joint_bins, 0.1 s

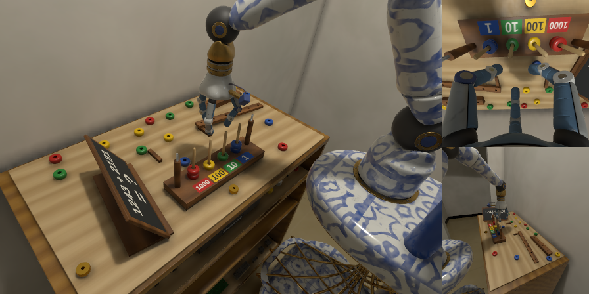R joints -29 26 2 98 -1 57 -26, 462 239 147, -1 -1 -100, 53 85 -1, 51, tips 0 -34 147, 29 17 146, -29 17 146. Torso joints 499. Base. Camera 54 682 570, 49 -58 -64, -70 -70 10

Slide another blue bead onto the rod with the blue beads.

124 143 128 117 127 125 134 93 128 128 128 128 128 128 128 128 128 128 128 128 128
